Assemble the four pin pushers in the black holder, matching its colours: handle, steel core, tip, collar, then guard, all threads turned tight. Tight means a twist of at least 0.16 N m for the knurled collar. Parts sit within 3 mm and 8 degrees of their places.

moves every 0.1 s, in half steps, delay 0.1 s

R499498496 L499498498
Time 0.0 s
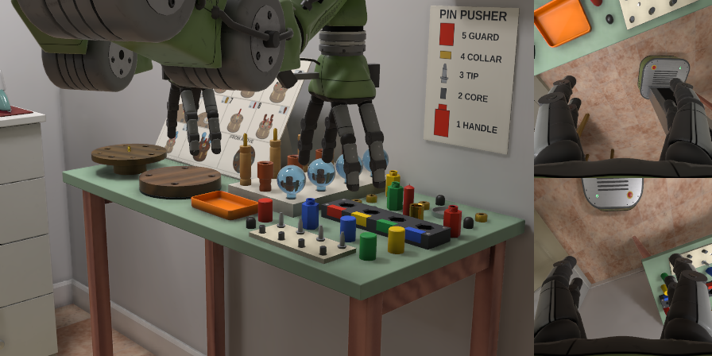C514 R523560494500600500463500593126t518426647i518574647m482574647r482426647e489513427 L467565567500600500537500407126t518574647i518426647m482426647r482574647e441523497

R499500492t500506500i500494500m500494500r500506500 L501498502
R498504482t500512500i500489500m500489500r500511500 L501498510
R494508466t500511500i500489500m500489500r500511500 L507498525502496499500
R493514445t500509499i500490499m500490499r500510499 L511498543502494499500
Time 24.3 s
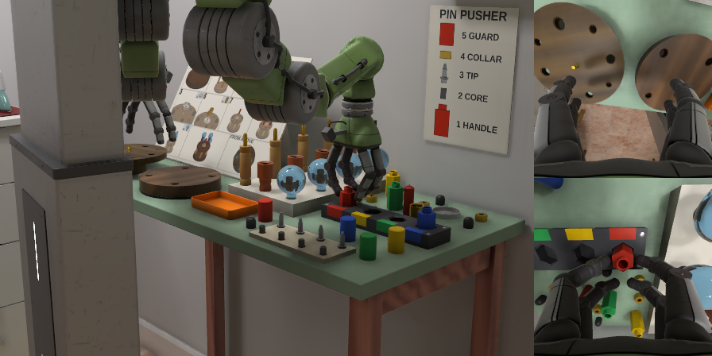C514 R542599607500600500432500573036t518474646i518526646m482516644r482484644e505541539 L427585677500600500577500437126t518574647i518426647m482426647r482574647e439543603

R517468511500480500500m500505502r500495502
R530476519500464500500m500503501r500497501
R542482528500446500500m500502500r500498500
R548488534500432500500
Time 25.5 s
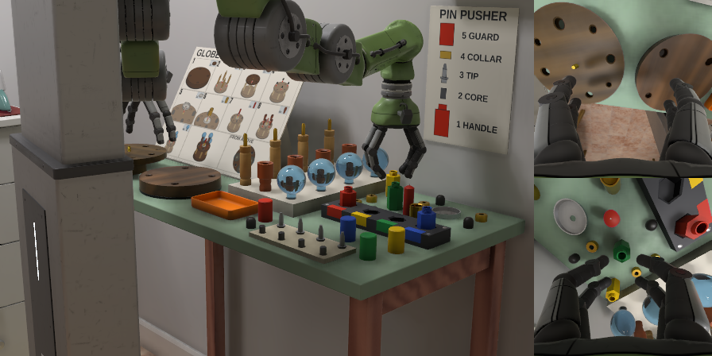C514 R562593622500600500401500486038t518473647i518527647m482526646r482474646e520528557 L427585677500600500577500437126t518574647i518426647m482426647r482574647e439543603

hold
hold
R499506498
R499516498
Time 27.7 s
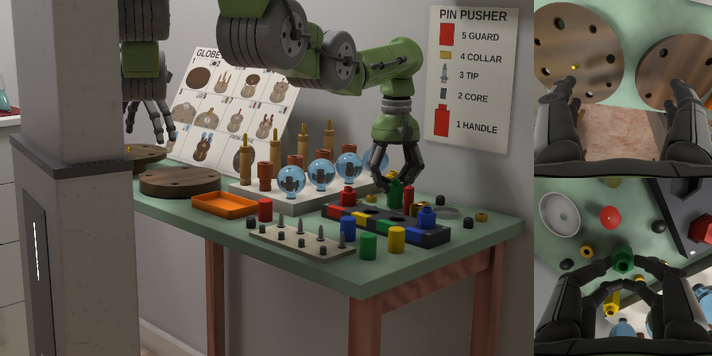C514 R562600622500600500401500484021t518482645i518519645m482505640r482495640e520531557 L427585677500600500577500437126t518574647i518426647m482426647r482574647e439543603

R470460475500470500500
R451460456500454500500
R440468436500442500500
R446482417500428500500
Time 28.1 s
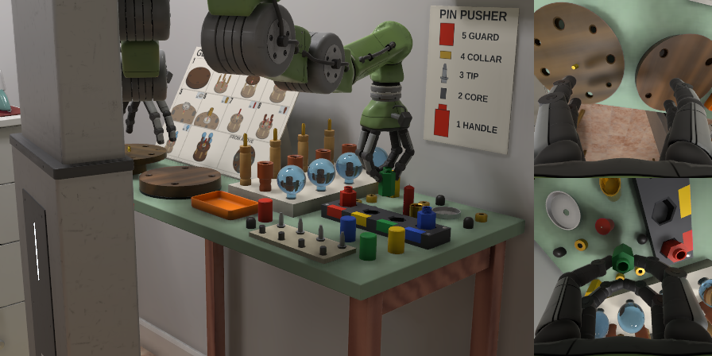C514 R555592615500600501409501458021t518482645i518519645m482505640r482495640e515531551 L427585677500600500577500437126t518574647i518426647m482426647r482574647e439543603

R462494405498420501500
R490504398498420501500
R514508402498428501500
R526512417498444501500
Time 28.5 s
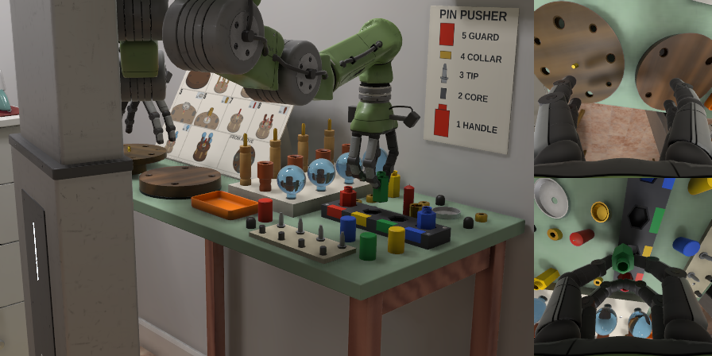C514 R549591595500600501446501416021t518482645i518519645m482505640r482495640e504533533 L427585677500600500578500437126t518574647i518426647m482426647r482574647e439543603

R529512437498462501500
R522514460497480499500
R512514481497490499500
R504508492 L499500498
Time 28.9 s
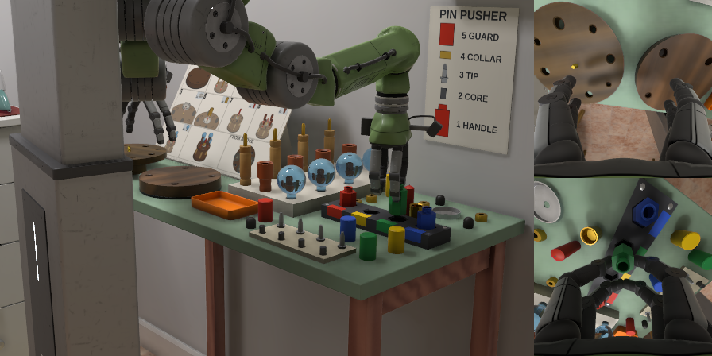C514 R554594583500600500469500405021t518482645i518519645m482505640r482495640e502533526 L427585677500600500578500437126t518574647i518426647m482426647r482574647e439543603

hold
R499500498500500500500
L499498498
hold
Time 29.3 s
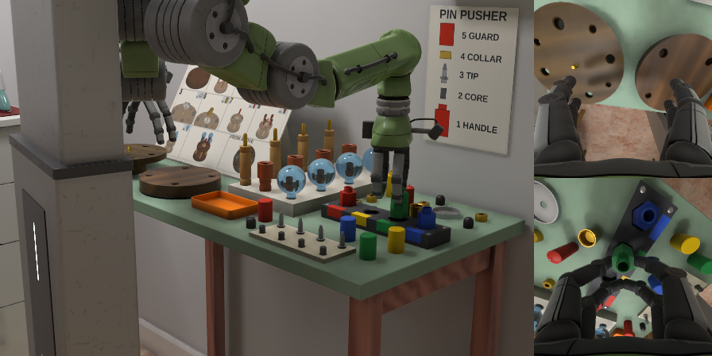C514 R555595583500600500470500405021t518482645i518519645m482505640r482495640e502533526 L427585677500600500577500437126t518574647i518426647m482426647r482574647e439543603

R497500499
R497502499
R499506498
R499508498
R499510498
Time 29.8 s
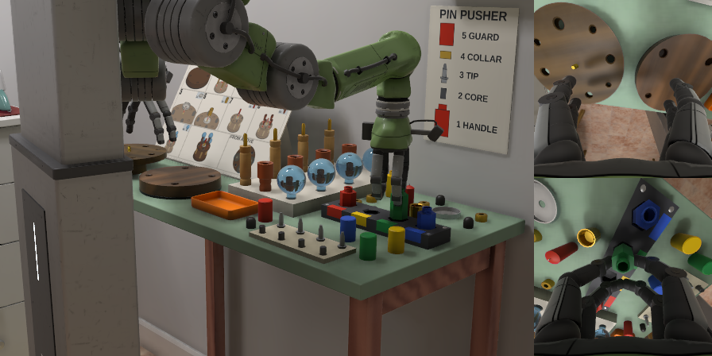C514 R555596583500600500470500405021t518482645i518519645m482505640r482495640e502533526 L427585677500600500577500437126t518574647i518426647m482426647r482574647e439543603

R499510498
R499510498
R499508498
R499508498
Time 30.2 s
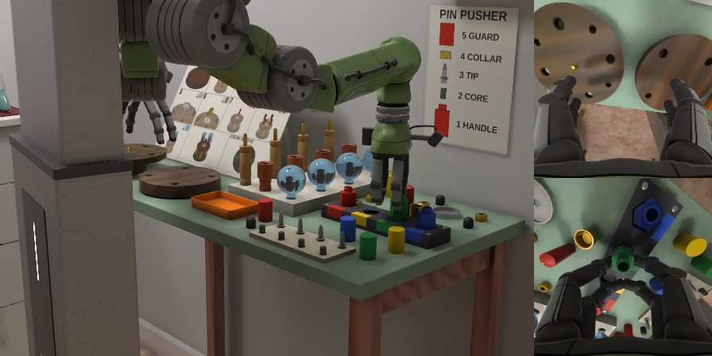C514 R555598583500600500470500405021t518482645i518519645m482505640r482495640e502534526 L427585677500600500577500437126t518574647i518426647m482426647r482574647e439543603

R499510496
R499510496
R499508498
R499504498
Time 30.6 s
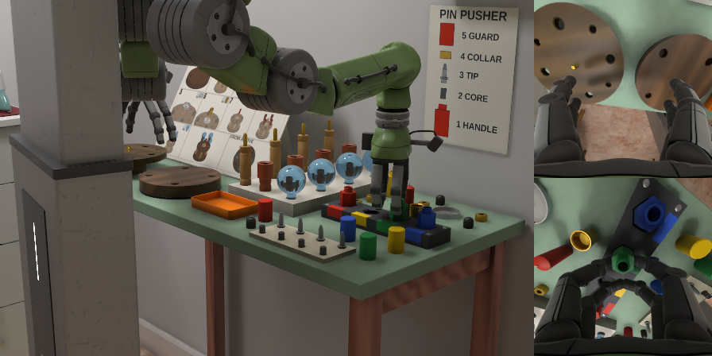C514 R555600583500600500470500405021t518482645i518519645m482505640r482495640e502535526 L427585677500600500578500437126t518574647i518426647m482426647r482574647e439543603

hold
hold
R499500498500498500500t500526487i500462480m500476485r500524485
R499500498500494500500t500509497i500486496m500491496r500509496
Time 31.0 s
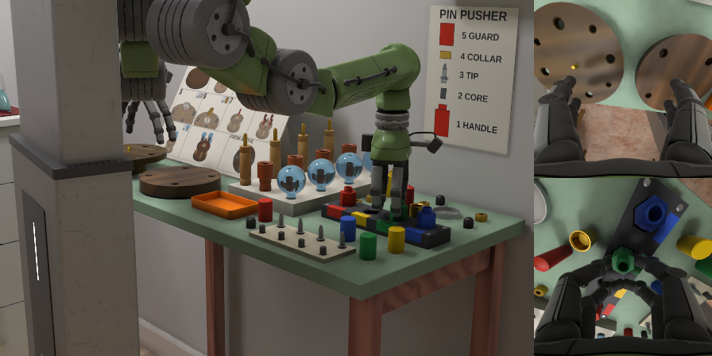C514 R555601583500600500470500405021t518482645i518519645m482505640r482495640e502535526 L427585677500600500577500437126t518574647i518426647m482426647r482574647e439543603

Rt500499500i500500501m500500501r500500501
Rt500499500i500501500m500501500r500499500
Rt500498499i500501499m500501499r500499499
R499498498t500498500i500501499m500501499r500499499
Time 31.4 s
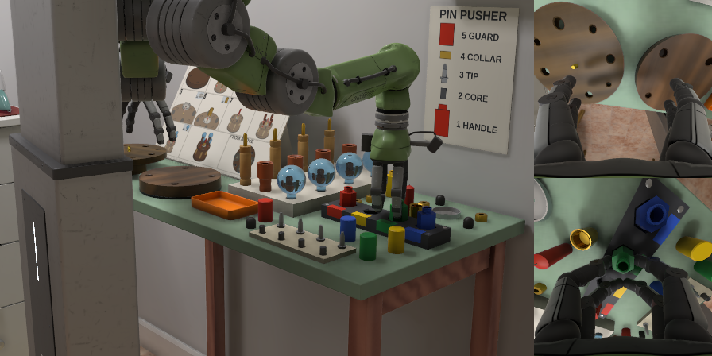C514 R555601583500600500473500404026t518480645i518521646m482507642r482493642e502535526 L427585677500600500577500437126t518574647i518426647m482426647r482574647e439543603

R499490498501502502500t500495500i500505500m500508501r500492501
R500480500500506500500t500494501i500506501m500514504r500486504
R501466504500514500500i500504501m500515504r500485504
R501456510500524500500t500499501m500511503r500489503
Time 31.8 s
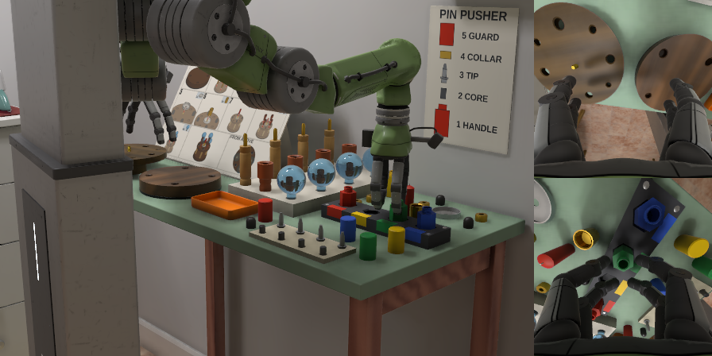C514 R555598583500600500469500405036t518474646i518526646m482517644r482483644e502535526 L427585677500600500578500437126t518574647i518426647m482426647r482574647e439543603

R506458530502544499500t500500501m500507502r500493502
R509468550500564500500
R513478561500578500500
R517484566500586500500m500501500
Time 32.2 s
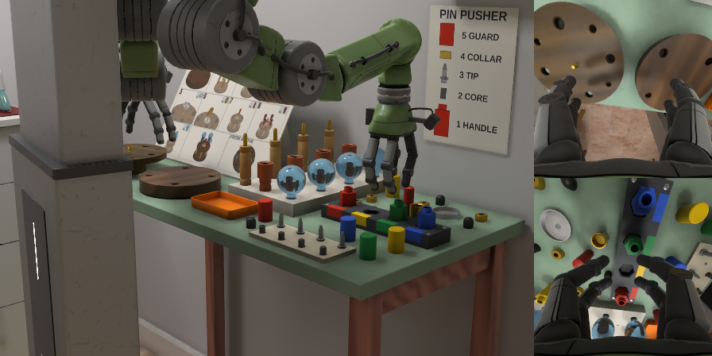C514 R556590591500600500435500424037t518474647i518527647m482525646r482475646e506533531 L427585677500600500578500437126t518574647i518426647m482426647r482574647e439543603

R516490564500590500500m500501500r500499500
R518492557502592499500
R518496551502592499500
R519496548502590499500
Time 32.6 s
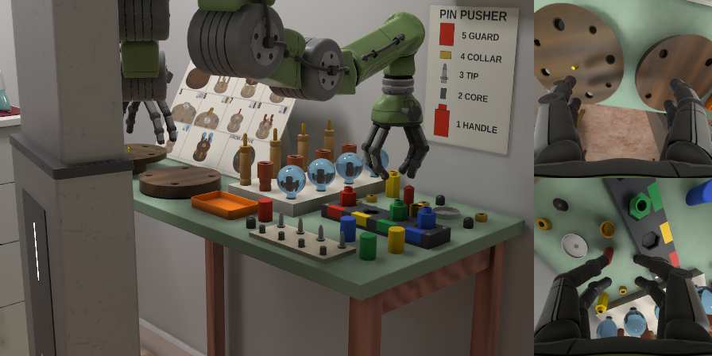C514 R560588605500600499402500482037t518474647i518527647m482526646r482474646e513533543 L427585677500600500577500437126t518574647i518426647m482426647r482574647e439543603

R518496545502592499500
R517498543502592499500
R516498541502592499500
R516498539502590499500
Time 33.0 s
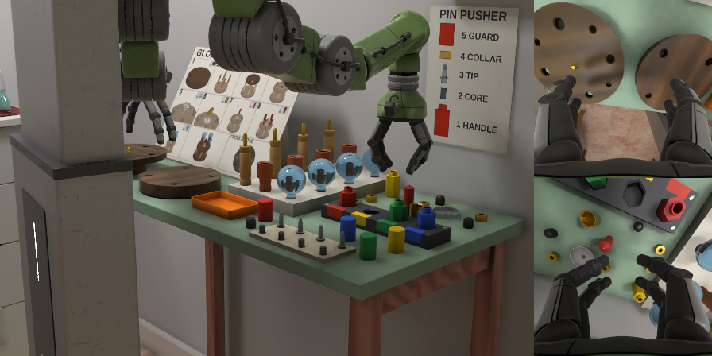C514 R565588616500600500413500549037t518474647i518527647m482526646r482474646e519532552 L427585677500600500577500437126t518574647i518426647m482426647r482574647e439543603

R514500535502590499500
R513500536502592499500
R511500537502592499500
R509502537500592500500
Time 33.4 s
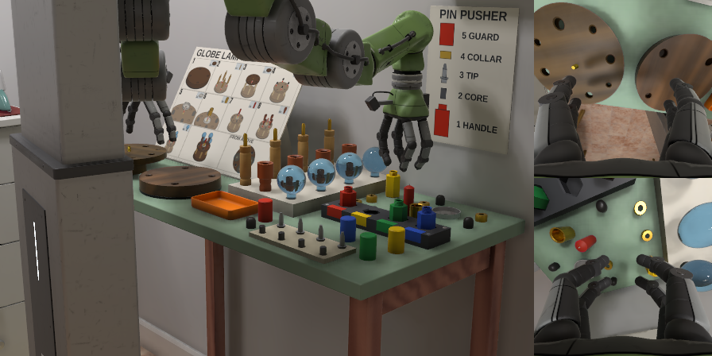C514 R568588625500600500465500594037t518474647i518527647m482526646r482474646e523530560 L427585677500600500577500437126t518574647i518426647m482426647r482574647e439543603

R508504540500590500500
R504506541502588499500
R503510539502576499500
R501512534501562497500
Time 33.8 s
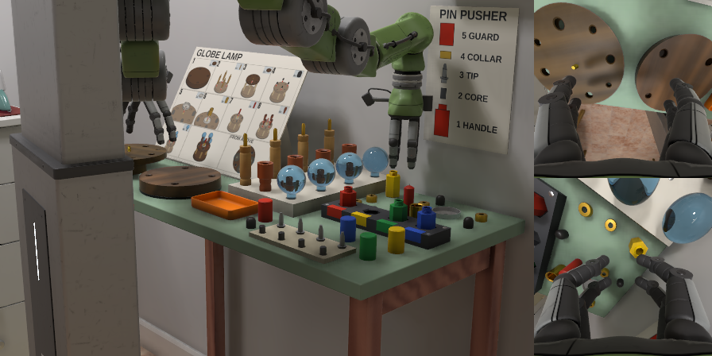C514 R569590634500600499530501595037t518474647i518527647m482526646r482474646e527526568 L427585677500600500577500437126t518574647i518426647m482426647r482574647e439543603

R499512522501544497500
R499512509502526499500
R501508502502512499500
R503502497m500502500
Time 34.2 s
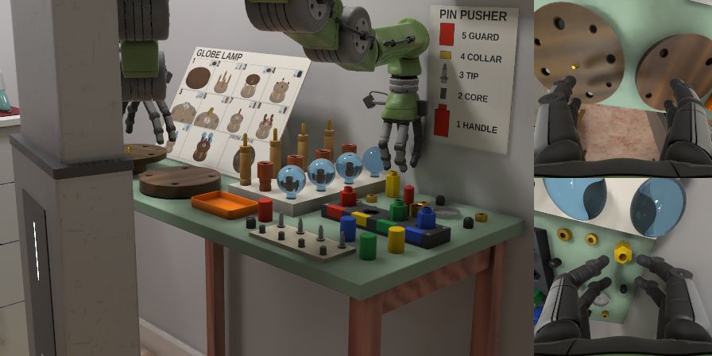C514 R569593639501600500555500583037t518474647i518527647m482525646r482474646e528522573 L427585677500600500578500437126t518574647i518426647m482426647r482574647e439543603

hold
hold
R502498495501494502500
R500496494501484502500
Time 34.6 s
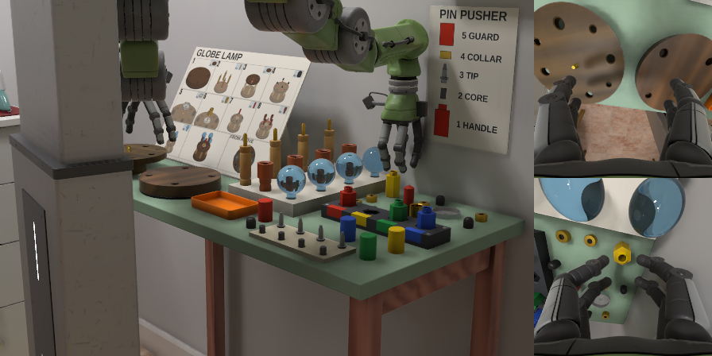C514 R569593639501600500555500583037t518474647i518527647m482526646r482474646e528522573 L427585677500600500578500437126t518574647i518426647m482426647r482574647e439543603

R496494495501468502500m500502501
R492492494500454500500
R487494492500438500500
R486496490500426500500m500499500
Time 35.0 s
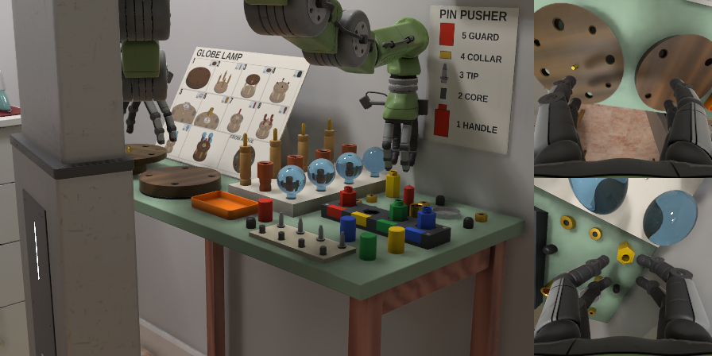C514 R568592638500600500530499595037t518474647i518527647m482528647r482474646e527523572 L427585677500600500577500437126t518574647i518426647m482426647r482574647e439543603

R488496489500418500500
R490496491498416501500
R493498492498416501500
R495498493500414500500
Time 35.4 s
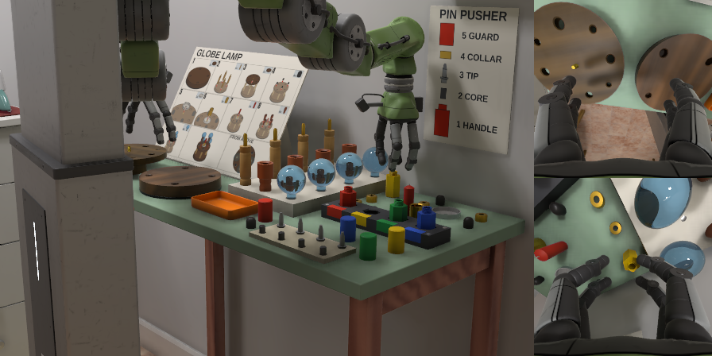C514 R566591637500600500469500595037t518474647i518527647m482527647r482474646e526525571 L427585677500600500578500437126t518574647i518426647m482426647r482574647e439543603

R495500493500416500500
R496500495500416500500
R499500496500416500500
R499500496500420500500
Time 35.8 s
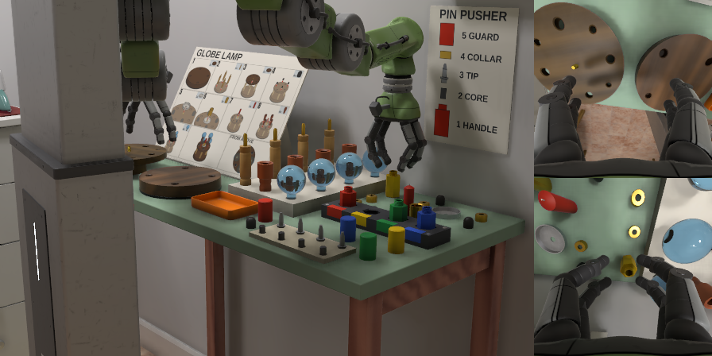C514 R565592636500600500418500557037t518474647i518527647m482527647r482474646e525524570 L427585677500600500577500437126t518574647i518426647m482426647r482574647e439543603

R499502498500432500500
R500504500500446500500
R500502500500464500500
R501502497500478500500
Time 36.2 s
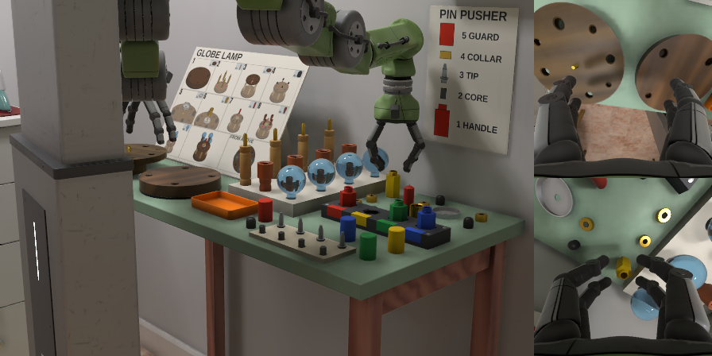C514 R565593637500600500401500514037t518474647i518527647m482527647r482474646e525523571 L427585677500600500578500437126t518574647i518426647m482426647r482574647e439543603

R499500498500490500500
R499498498
hold
hold
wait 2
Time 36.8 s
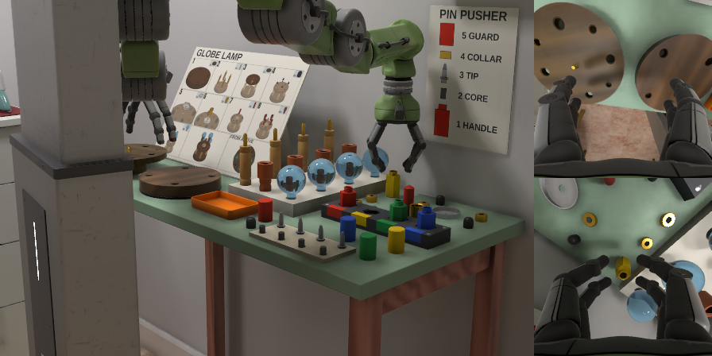C514 R565593637500600500400500507037t518474647i518527647m482527647r482474646e526522571 L427585677500600500577500437126t518574647i518426647m482426647r482574647e439543603

R499498496
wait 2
R499504496502498499500
R499514498502496499500
R499524498500496500500
R499530498
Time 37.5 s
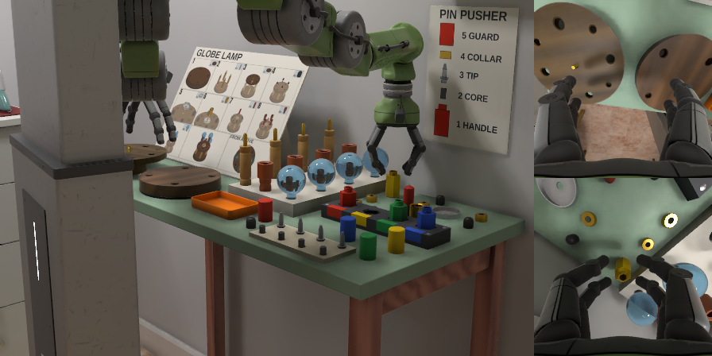C514 R565595637500600500400500505037t518474647i518527647m482527647r482474646e525523571 L427585677500600500577500437126t518574647i518426647m482426647r482574647e439543603

R499528496
R499518496t500503500i500497500m500496499r500502500
R499508496t500509500i500492500m500490499r500508500
R499504496t500506500i500494500m500494500r500505500
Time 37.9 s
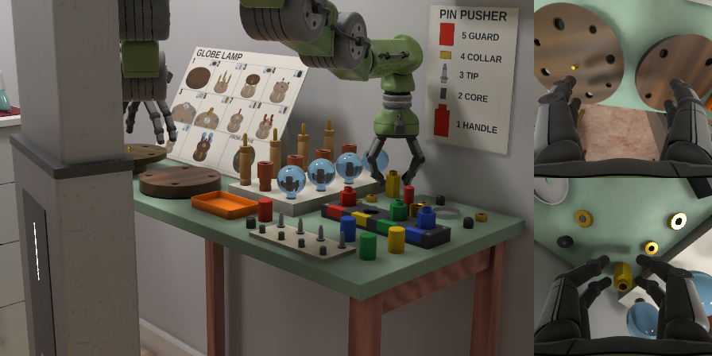C514 R565601637500600500400500505034t518475647i518525647m482525647r482475646e526524571 L427585677500600500577500437126t518574647i518426647m482426647r482574647e439543603

Rt500510497i500486496m500486496r500514496
Rt500521490i500470486m500470486r500530486
Rt500530483i500459474m500456472r500544473
R499498498t500525485i500466477m500454469r500546470
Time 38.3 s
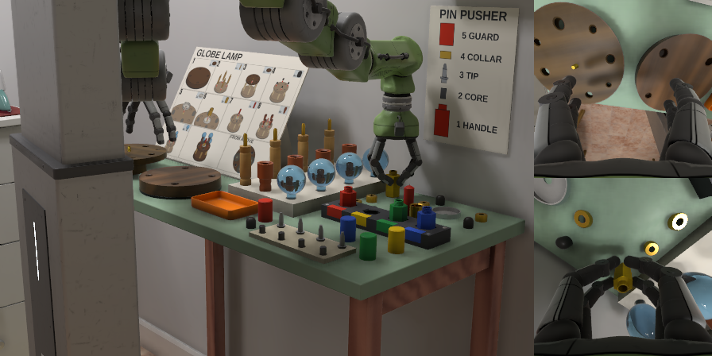C514 R565601636500600500400500505000t518493641i518504640m482519646r482481645e526524571 L427585677500600500578500437126t518574647i518426647m482426647r482574647e439543603

Rt500517489i500477484m500457472r500543473
Rt500511493i500485491m500464480r500536481
Rt500504497i500493497m500473487r500527488
Rt500497500i500502501m500481493r500518493
Rt500491503i500512505m500491498r500509498
Rt500488504i500517506m500497499r500503499
Rt500498501i500504502m500487495r500513496
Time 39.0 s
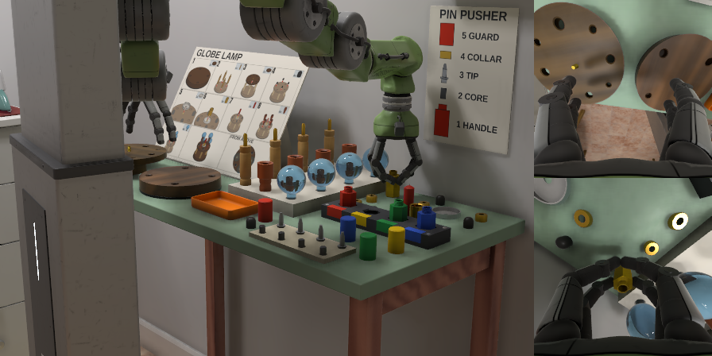C514 R565601637500600500400500505001t518489642i518506641m482519646r482480646e526524571 L427585677500600500577500437126t518574647i518426647m482426647r482574647e439543603

Rt500516492i500479488m500468483r500532484
Rt500530482i500461473m500454469r500547469
Rt500523486i500469477
Rt500514492i500481488m500459475r500541475
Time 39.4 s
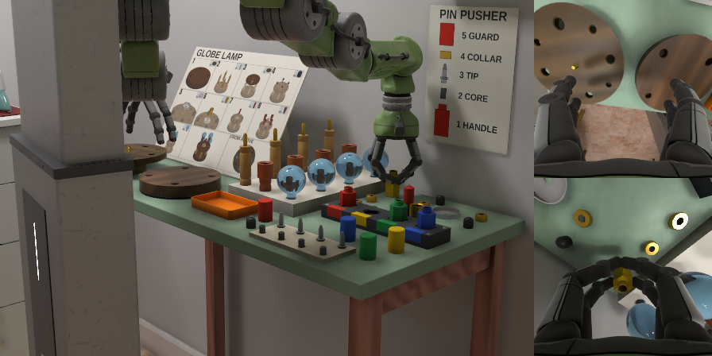C514 R565601637500600500400500505000t518493640i518503638m482518645r482481646e526524571 L427585677500600500577500437126t518574647i518426647m482426647r482574647e439543603

R498490494500502500500t500508496i500489495m500467483r500533483
R497480491500504500500t500501499i500498499m500475489r500525489
R490474472500510500500t500495502i500506503m500484494r500516494
R480472450500520500500t500488504i500515506m500494498r500506498
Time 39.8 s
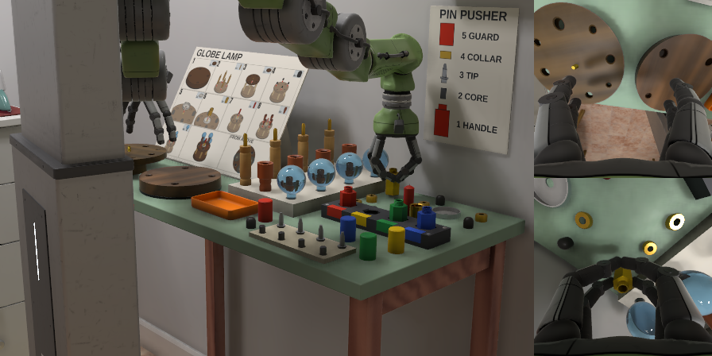C514 R565599636500600500400500506000t518492640i518503639m482518645r482481646e525525570 L427585677500600500577500437126t518574647i518426647m482426647r482574647e439543603

R472476433500528500500t500488504i500517506m500497499r500503499
R467480425500534500500t500503499i500497499m500481493r500520493
R467486423500536500500t500522489i500472483m500463480r500537480
R468490427498538501500t500530483i500460473m500454469r500547469
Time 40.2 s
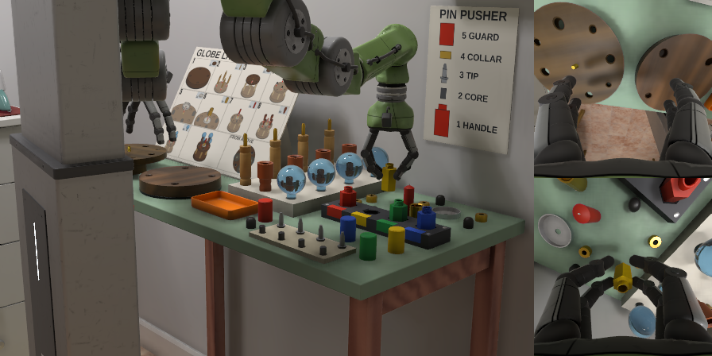C514 R560594623500600501403500525018t518482644i518516644m482519646r482480646e518534557 L427585677500600500578500437126t518574647i518426647m482426647r482574647e439543603

R469492430498538501500t500520489i500473481
R468494428499538503500t500513493i500482489m500460476r500540476
R468496427499538503500t500506497i500490496m500468484r500532484
R469498424498538501500t500500499i500499500m500476490r500524490
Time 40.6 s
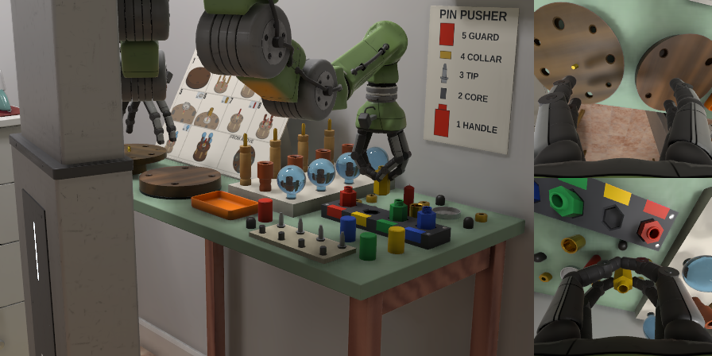C514 R553592608500600501414500551000t518493640i518503638m482518645r482481645e510541544 L427585677500600500578500437126t518574647i518426647m482426647r482574647e439543603

R470500428498532501500t500493503i500507504m500485495r500515495
R473504435498526501500t500487505i500516507m500495499r500505499
R482510455498518501500t500492503i500511504m500491497r500509497
R491512475t500511495i500487493m500471487r500529487
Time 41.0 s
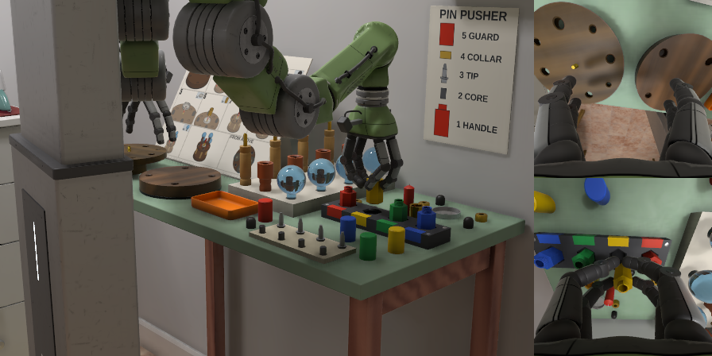C514 R546592593501600501429500570008t518486643i518510642m482519646r482480646e503546531 L427585677500600500578500437126t518574647i518426647m482426647r482574647e439543603

R497508491500504500500t500527485i500465476m500456472r500544472
Rt500526485i500466476m500454469r500546469
Rt500516490i500479485m500456471r500544471
Rt500509495i500487493m500463479r500536480
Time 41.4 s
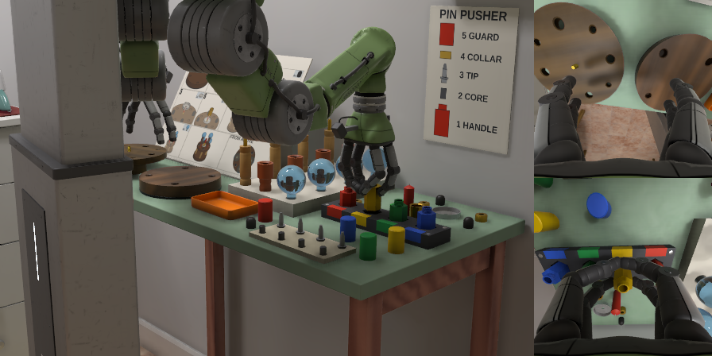C514 R545594590501600501432500574000t518493640i518503637m482518646r482481645e501547528 L427585677500600500577500437126t518574647i518426647m482426647r482574647e439543603

Rt500503498i500495498m500471486r500528487
Rt500496501i500504502m500480492r500519492
Rt500490504i500513506m500490497r500510497
Rt500486505i500519507m500497499r500503499
Rt500492504i500512505m500495499r500505499
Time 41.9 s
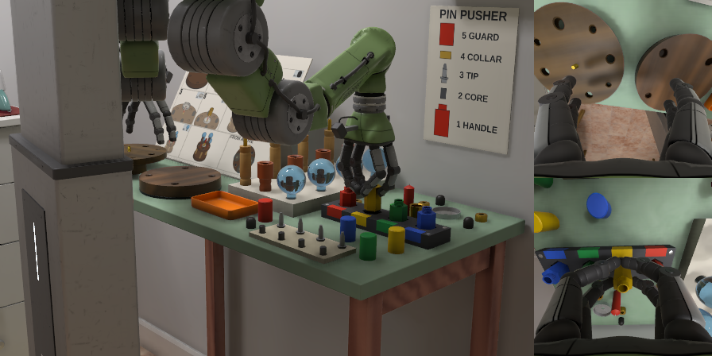C514 R545594590500600500432500574003t518488641i518507640m482519646r482480646e501547528 L427585677500600500577500437126t518574647i518426647m482426647r482574647e439543603

Rt500511495i500485493m500475488r500525489
Rt500528486i500464478m500459475r500542476
Rt500529483i500462473m500454468r500546469
Rt500517490i500477484m500455471r500545471
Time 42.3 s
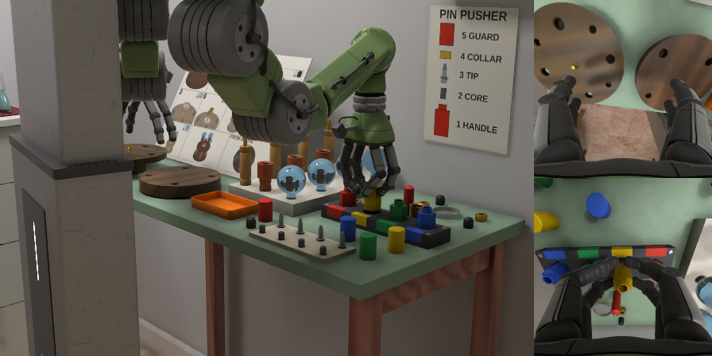C514 R545594590500600500432500574000t518492640i518503638m482518645r482481646e501547528 L427585677500600500577500437126t518574647i518426647m482426647r482574647e439543603

Rt500510495i500485492m500462479r500538479
R499500496t500504498i500493498m500470486r500530486
R499502496t500498501i500502502m500479492r500521492
R499504498t500491503i500510505m500488496r500512496
R499506498t500486505i500518507m500497500r500503500
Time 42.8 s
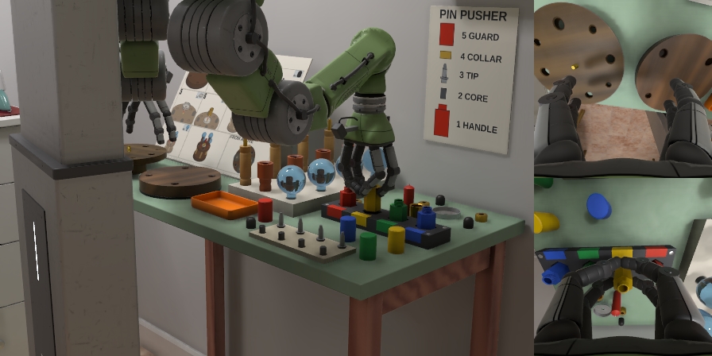C514 R545594590500600500432500574000t518492641i518504639m482519646r482481646e501547528 L427585677500600500577500437126t518574647i518426647m482426647r482574647e439543603

R499508498t500497501i500504501m500485494r500515494
R499508498t500516492i500479488m500466482r500534483
R499510498t500530483i500461473m500453468r500547469
R499510498t500523487i500470479m500454469
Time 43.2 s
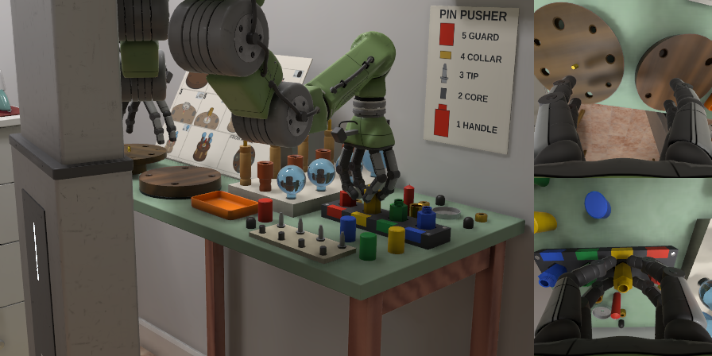C514 R545596590500600500432500574004t518488642i518508641m482519646r482480646e501548528 L427585677500600500577500437126t518574647i518426647m482426647r482574647e439543603

R499508498t500514492i500481488m500459474r500542474
R499508498500500500500t500508496i500489495m500466482r500534482
R499510498t500501499i500498499m500474488r500526488
R499510498t500495502i500506503m500483494r500517494
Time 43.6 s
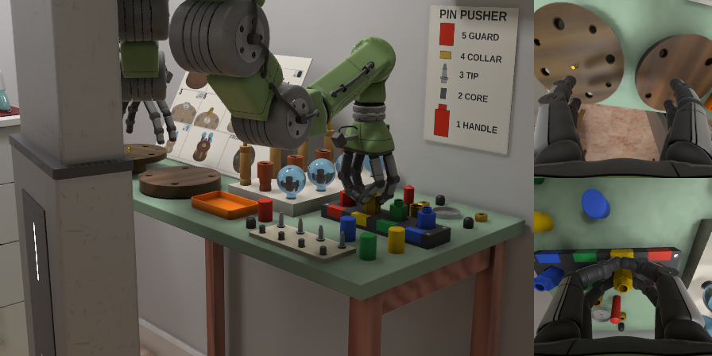C514 R545599590500600500432500574000t518493640i518503638m482518646r482481646e501548528 L427585677500600500577500437126t518574647i518426647m482426647r482574647e439543603

R499508498t500489504i500515506m500493498r500507498
Rt500489504i500516506m500495499r500505499
Rt500506497i500492496m500476489r500525489
Rt500524487i500468480m500459475r500541476
